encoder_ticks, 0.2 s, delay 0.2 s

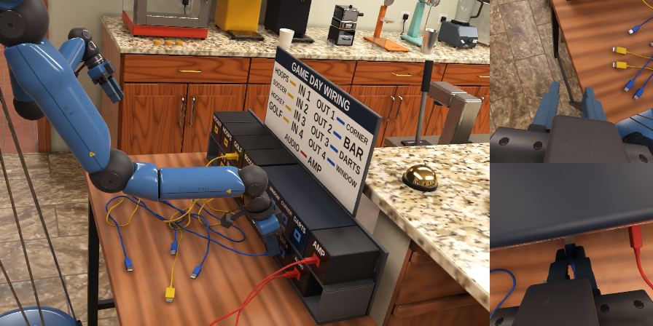R joints 11 24 71 5 -71 -11, 658 -308 866, 40 0 -92, 0 -100 0, 14. L joints 57 2 118 40 -112 -65, 382 440 992, 52 -29 -81, -46 -89 2, 34. Torso joints 738. Base. Camera 81 -1300 1662, 38 81 -44, 92 -36 14
2171,2317,2850,2102,1237,1918,14,2697,2076,3396,2499,771,1305,34,738,0,0,2048

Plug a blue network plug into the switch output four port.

2168,2345,2804,2101,1257,1920,0,2693,2077,3393,2496,773,1307,34,738,0,0,2048
